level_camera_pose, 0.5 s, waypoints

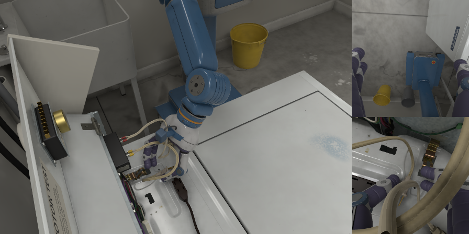R -94 607 404, -53 80 -29, -68 -19 71, 31, tips 0 -25 146, 12 23 146, -12 23 147. L 584 429 742, 1 100 0, -90 0 -44, 126, tips 0 75 145, 12 -74 147, -12 -74 147. Camera 628, -6 73 68, 100 9 0
R477652351447580471432481571031t500500500i500500500m500500500 L646607436501600500410500456126t500500500i500500500m500500500

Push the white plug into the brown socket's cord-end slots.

R478652352453586478436484575031
